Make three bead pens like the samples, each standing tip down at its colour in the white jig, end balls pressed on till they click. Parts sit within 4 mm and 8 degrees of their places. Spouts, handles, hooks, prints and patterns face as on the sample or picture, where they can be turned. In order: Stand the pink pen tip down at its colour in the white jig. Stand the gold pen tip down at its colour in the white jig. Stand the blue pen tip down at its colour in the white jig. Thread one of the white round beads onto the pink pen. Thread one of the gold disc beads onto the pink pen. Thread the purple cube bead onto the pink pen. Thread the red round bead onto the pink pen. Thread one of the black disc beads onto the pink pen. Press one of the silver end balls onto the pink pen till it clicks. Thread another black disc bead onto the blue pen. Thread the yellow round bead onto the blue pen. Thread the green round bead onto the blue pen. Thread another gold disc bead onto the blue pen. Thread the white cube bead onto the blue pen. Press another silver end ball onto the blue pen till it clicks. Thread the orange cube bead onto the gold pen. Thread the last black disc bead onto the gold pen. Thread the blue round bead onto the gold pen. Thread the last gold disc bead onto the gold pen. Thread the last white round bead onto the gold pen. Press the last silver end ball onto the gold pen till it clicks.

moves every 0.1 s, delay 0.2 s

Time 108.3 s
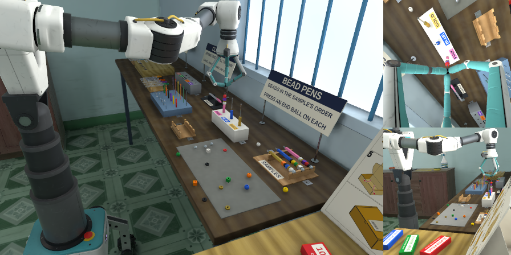C527 R534592507501600500423500563006t500493666i509505667m491505667e479529432

R499512500
R499511501
R498509501
R498506501
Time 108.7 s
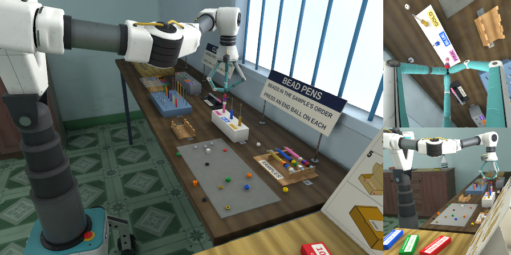C527 R534597507500600500423500563006t500493666i509505667m491505667e478532432

R498502500500500500500
hold
hold
hold
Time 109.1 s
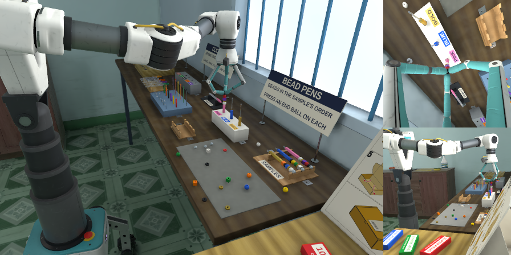C527 R533599507500600500423500563006t500493666i509505667m491505667e478533432

Ri484491489m516491490
R499499501t500506496i492495496m508495496
R499500501t500499500i500500501m501500500
Ri501500500m499500500
Rt500498501i502501500m498501500
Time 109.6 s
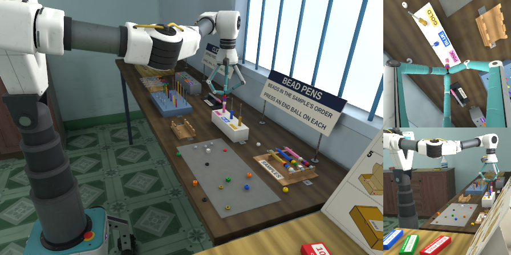C527 R533599507500600500423500563006t500493666i509505667m491505667e478533432

Rt500497501i503502500m497502500
R499498500t500492501i505503500m495503500
R498491500t500487501i509505500m491505500
R498483498500501500500t500484501i512507500m488507500e503490497
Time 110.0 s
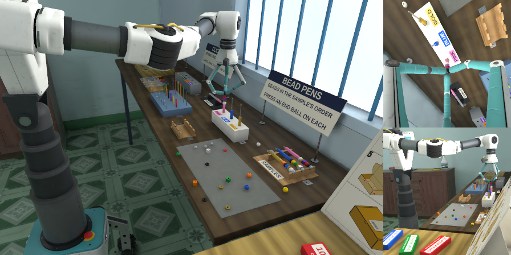C527 R534600507500600500423500563010t500491666i511506668m489506667e478533433

R494478486500504500500
R489479471500509500500
R484491455500513500500
R481504445500516501500
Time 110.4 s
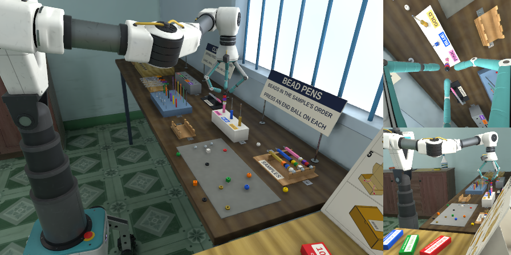C527 R533595506501600500423500564041t500473668i523513668m477513667e479531430

R481521444500516501500
R482533448500516501500
R482542452499515501500
R483545455499515501500
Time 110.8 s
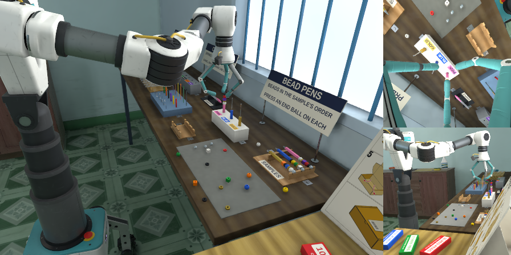C527 R527597486501600501437500578043t500472668i524514668m476514667e481542404

R484545457499514500500
R485543459500513500500e485523457
R487537465500510500500
R490529474500507500500
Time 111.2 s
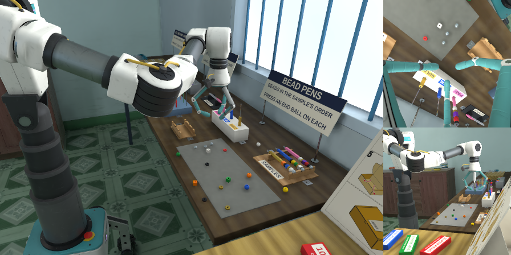C527 R522611472500600500451500587043t500472668i524514668m476514667e478550392

R493520483
R495514489
R497508493
R497505496
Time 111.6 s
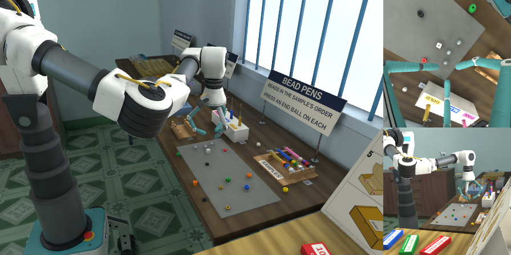C527 R518622461500600500459500591043t500472668i524514668m476514667e473555381

R498502499
hold
hold
hold
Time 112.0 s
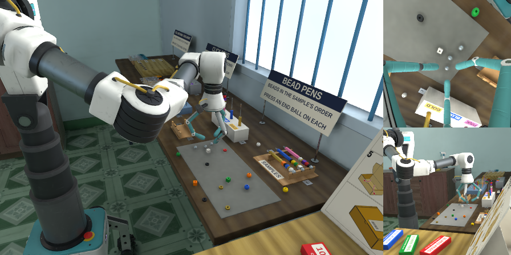C527 R517625459500600500460500592043t500472668i524514668m476514667e472557379

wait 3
R499504500t500505500i495497500m504497500
R500510500
R500513500t500505500i495497500m504498500
R500512500t500505500i495497500m504498500
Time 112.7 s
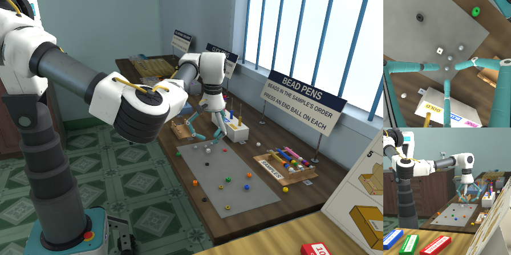C527 R517626459500600500460500591037t500475668i522512668m478513667e472557379

Rt500505500i495497500m504498500
R498503501t500505500i495497500m504498500
Rt500505500i495497500m504498500
Rt500505500i495497500m504498500
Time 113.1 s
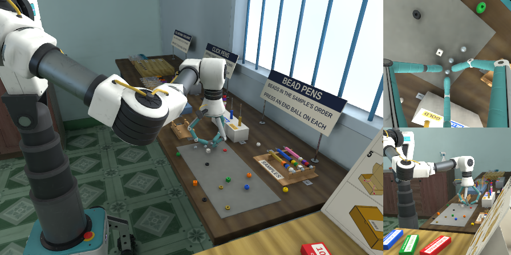C527 R518630459500600500459500591024t500482668i515509668m483510667e471558380

Rt500505500i495497500m504498500
Rt500505500i495497500m504497500
Rt500505500i495497500m504497500
Rt500505500i495497500m504498500
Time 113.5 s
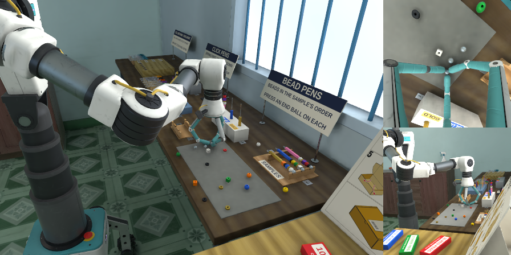C527 R517630459500600500460500591009t500490668i508505668m489507667e471559380

Rt500502498i498499498m502499498
R499498500t500502497i496498496m504498497
R500492501
R500483503500499500500
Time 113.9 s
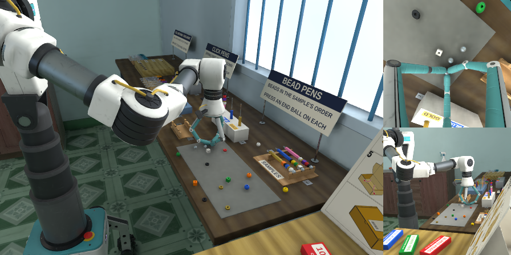C527 R517630459500600500460500591007t500491667i507504668m489506668e471558380

R503471513500496500500
R506464524500492500500
R511459536500489500500
R513458544499486500500
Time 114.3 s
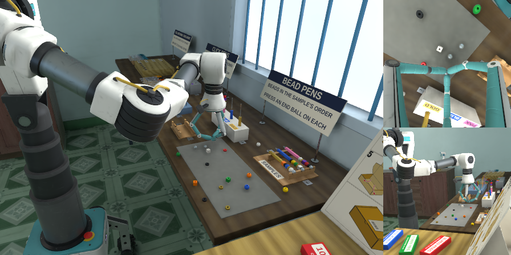C527 R518624461500600500457500590006t500492666i506504667m489506667e472557380

R514457548499484500500
R514457549500484500500
R514458549500484500500
R515458549500484499500
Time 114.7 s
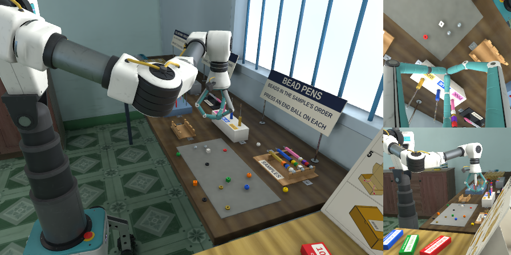C527 R523610476500600500443500582006t500492666i506504667m489506667e478549394

R514460549500484499500
R514464547500486499500
R511474541501490499500
R509484533501494499500
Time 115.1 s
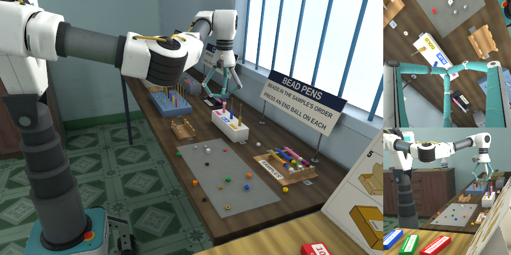C527 R529596493500600500428500569006t500492666i506504667m489506667e482538413

R507493523500497499500
R505497516t500501500i497498498m505498497
R503498511
R501498508
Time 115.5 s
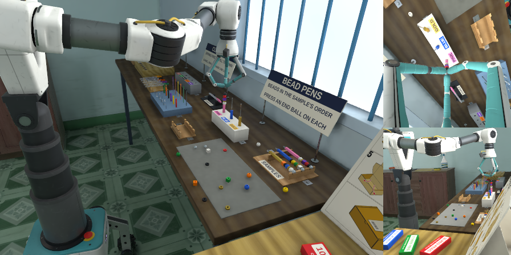C527 R533591504500600500423500564006t500491666i506504667m489506667e480530428

hold
hold
hold
hold
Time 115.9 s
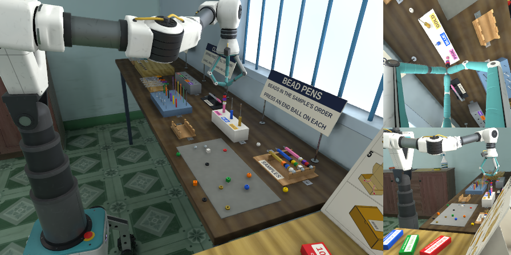C527 R534590506500600500423501563006t500491667i507504667m489506667e479529432

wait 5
R497504500
R495509499
R495514499
R497515500
R498514500
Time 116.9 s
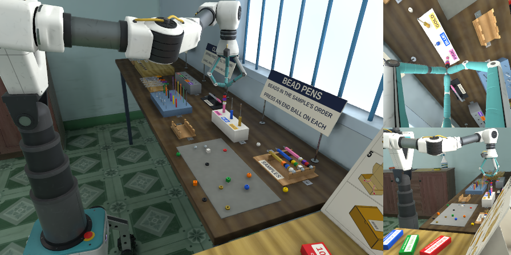C527 R533592506501600500423501564006t500491667i507504667m489506667e479530432

R498512500
R498508500
hold
Ri497499499
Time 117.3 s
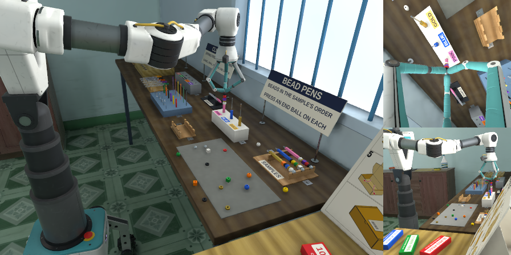C527 R533597506500600500423500564006t500491667i507504667m489506667e479533431

R499500501
hold
hold
hold
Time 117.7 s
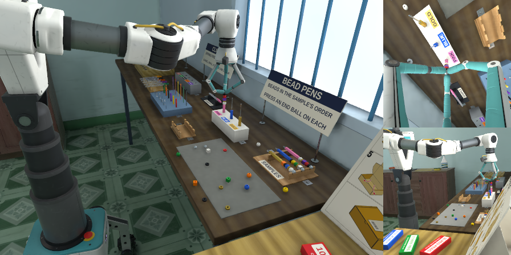C527 R533598506501600500423501564006t500491667i507504667m490506667e479533431

R499502500t500505498i493497497m508496495
R499504500t500509495i488494493m513493492
R498508500t500511493i486493491m515491489
R498511500
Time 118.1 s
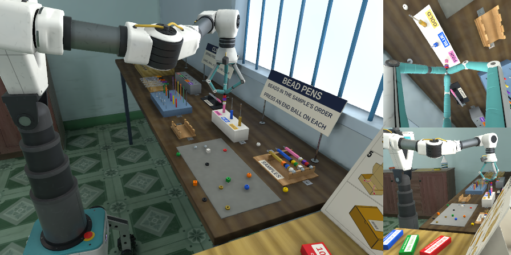C527 R533598506501600500423501564006t500491667i507504667m490506666e479533431

R498510500500500501500t500508496m516491490
R499509500t500507498
hold
R499507500
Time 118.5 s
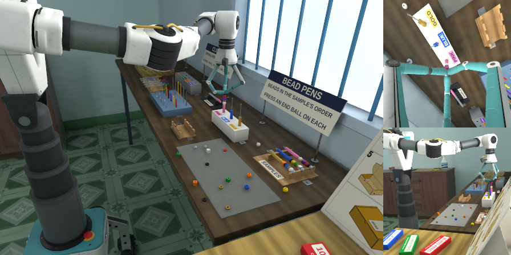C527 R533599506501600500423501563004t500494663i505504665m489507665e478534431

R498503500
R498499500
R499495500
R499493500
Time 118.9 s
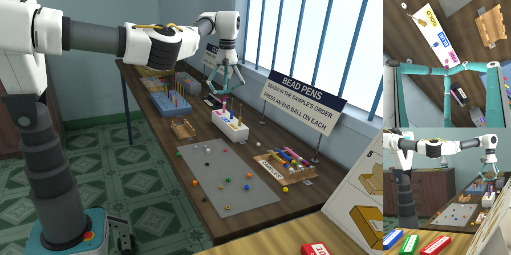C527 R533599506500600501423500563004t500494664i505504666m489507665e478534432

R498493501e502493500
R498494501e502493501
Re500497500
hold
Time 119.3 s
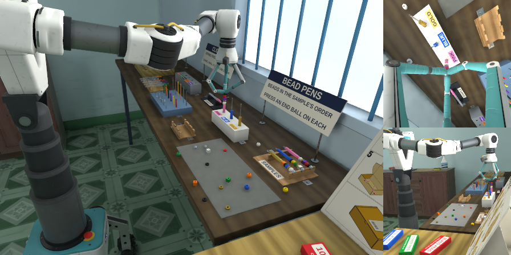C527 R533598506500600500423500563005t500493665i505504667m489507667e479532431

Ri487493491m516491488
hold
hold
hold
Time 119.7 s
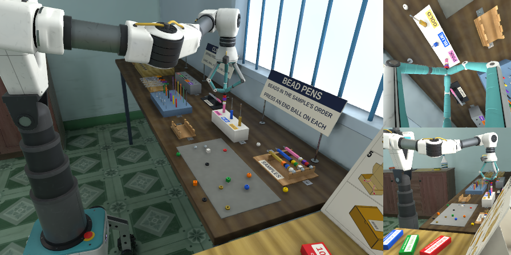C527 R533597506500600500423500564005t500493665i505504667m489507667e479532431

R498498500
R498497500
R499500500
R499503501
R499504501
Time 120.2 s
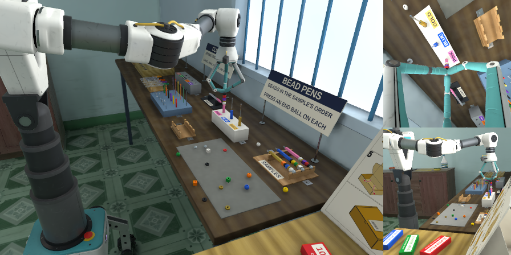C527 R533597506500600500423500563005t500493665i505504667m489507667e479532431

hold
R498500500t500507498i486494491m517490488
hold
hold
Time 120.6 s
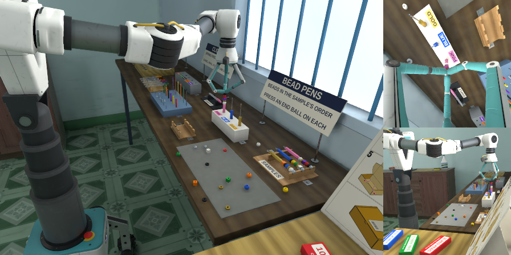C527 R533598506500600500423500563005t500493665i505504667m489507666e479533431

Rt500505498i489495492m515492489
Rt500504499i491496494m513493491
hold
R499502501
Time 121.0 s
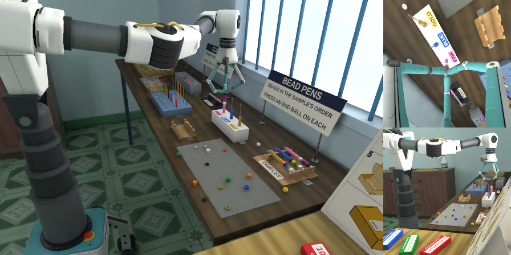C527 R533598506500600500423500564005t500493666i505504667m489506667e479533431

R499505501m514492490
R498509501
R498512500t500505498m515492490
Rt500507497i489495493m515492490
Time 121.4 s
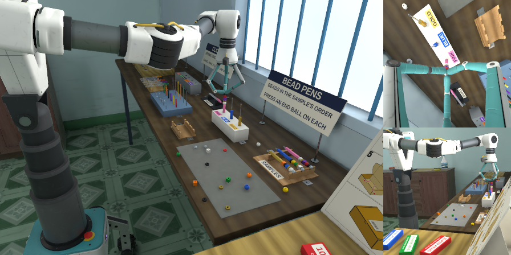C527 R533599506500600500423500563005t500492667i505504667m489506666e479533431

R499509500t500510495i489495495m516492491
Rt500511494i491496498m514490492
R500504501t500509496i492495497m509490495
R500499501t500507496i494495498m505493499
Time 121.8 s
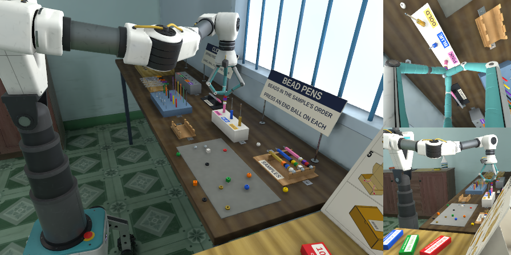C527 R533601506500600500423500563001t500492667i502502663m494507662e479534431

R500495501t500505498i497498500m502495501
R500491501t500504498i500499502m499496502
R500488502t500505497i498498500m500496501
Rt500507497i497498499m502495500
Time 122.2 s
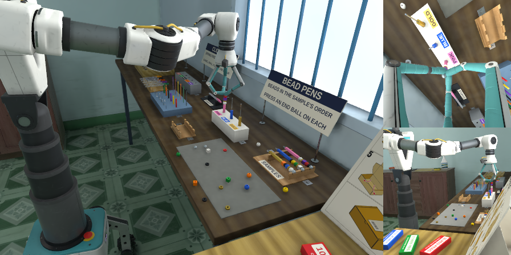C527 R532600506500600500423500563000t500492667i502502664m496507664e479534431

R500491502t500507496i496497497m503494498
Rt500507496i495497497m504494498
Rt500508495i494496496m505493497
Rt500509495i493496496
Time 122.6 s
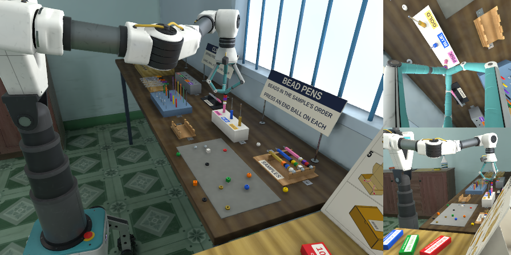C527 R532598506500600500423500564000t500493668i502502666m496507665e479533431

Rt500510494i492495495m506492496
Ri491495494m507492495
Rt500511493i490494494m508491495
Rt500512492i489494493m509491494
Ri490494493m508491494
R500497502t500505495i496498496m503494497
Rt500495498i507504499m494499500
Rt500488500i514508501m488503502
Ri513508502m487503503
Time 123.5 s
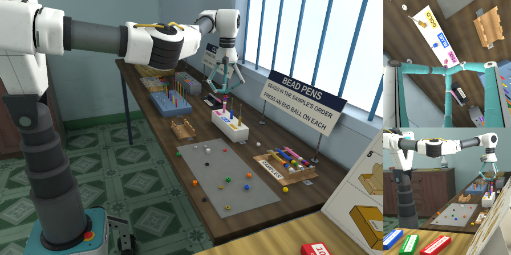C527 R532598506500600500423500564000t500492667i503501666m496506665e479533431

Rm489503503
Rm497501501
R499500501
R500501501
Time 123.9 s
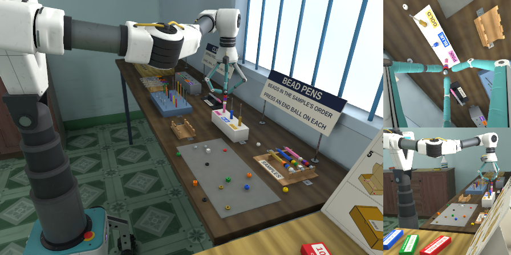C527 R533598506500600500423500564026t500481667i517509667m482510668e479532431

hold
hold
hold
hold
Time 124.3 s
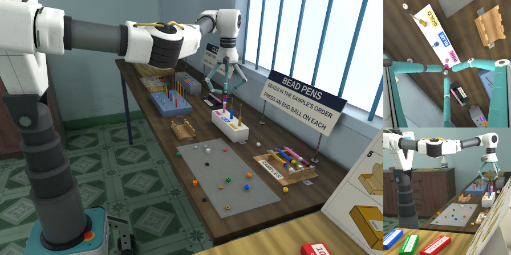C527 R533598506500600500423500563026t500481667i517509667m482510668e479532432

hold
R500500501t500503500i497499500m504499499
R501500502t500505500i496498500m505498499
R501500502t500505500i496498500m505497500
Rt500505500i496498500m504497500
Rt500505500i496498500m504497500
Rt500505500i496498500m504498500
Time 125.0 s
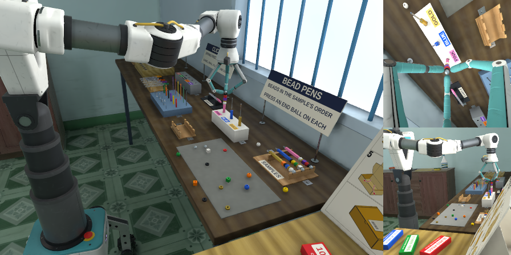C527 R534598507500600500423500563014t500487667i512507667m488507667e478532433

Rt500505500i496498500m504498500
Rt500501499i499499499m501499499
Rt500502497i497498497m504498497
hold
R499497500i497498498m503498498
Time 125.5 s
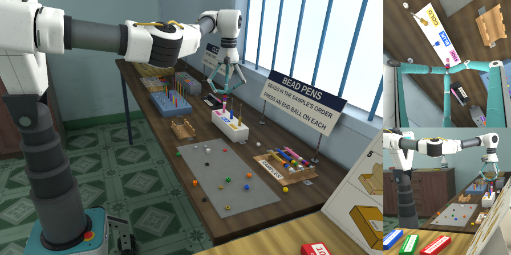C527 R534598507500600500423500563007t500491668i509506668m491505668e478532433

R498495501t500502499i497498499
R498494501
hold
hold
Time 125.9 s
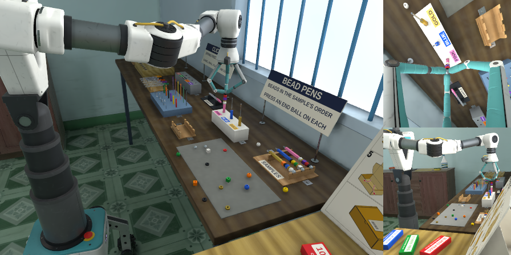C527 R534598507500600500423500564007t500491666i509506667m491505667e478532433

R499499500
hold
hold
hold
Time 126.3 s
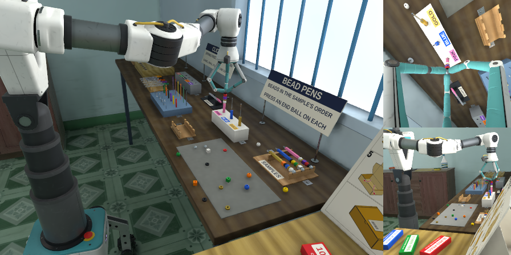C527 R534597507500600500423500564007t500491667i509505667m491505667e478532433

R497501500t500501499i499499499m502499499
R496503500t500500499i499500500m501500500
Rt500499500i501501500m499500500
R497501500t500498500i502501500m498501500
Rt500498500i502501500m498501500
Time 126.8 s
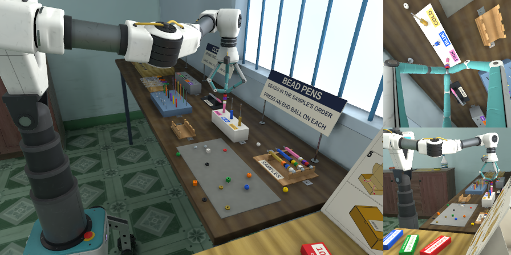C527 R534598507500600500423500564008t500490666i509506667m491505667e479532432

R498498500t500497500i502501500m497502500
R499491500t500491500i507504500m493504500
R498483498t500486501i511506500m489507500
R494478485t500488501i510506500m490506500
